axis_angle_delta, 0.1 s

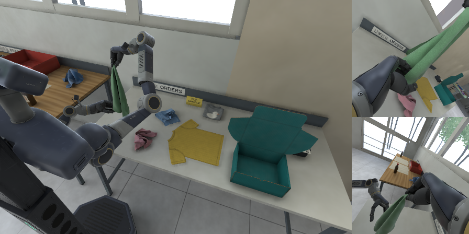R 522 -20 482, -18 38 -91, 20 92 34, 0, tips 14 40 126, 21 51 126, 3 50 126, -13 47 121, -28 49 110. L 456 -3 222, 5 -99 -14, -100 -5 0, 32, tips 15 -23 124, 21 -70 125, 4 -71 125, -13 -71 122, -28 -73 109. Base. Camera -229 -618 923, 72 23 -66, 33 -94 4

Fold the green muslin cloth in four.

right position: 0.0 0.0 0.0; thumb: 0.2 1.3 -0.4; index: -0.1 -0.7 -0.3; middle: 0.1 -0.4 -0.2; ring: 0.0 0.0 0.0; little: 0.0 0.1 0.0
left position: 0.1 0.1 0.0; rotation: -0.33 -0.55 0.77 0.1; gripper: 2.8; thumb: 0.0 -0.4 0.0; index: 0.0 0.4 0.0; middle: 0.0 0.4 0.0; ring: 0.0 0.5 0.0; little: 0.0 0.4 0.0
base: 0.0 0.0 0.0
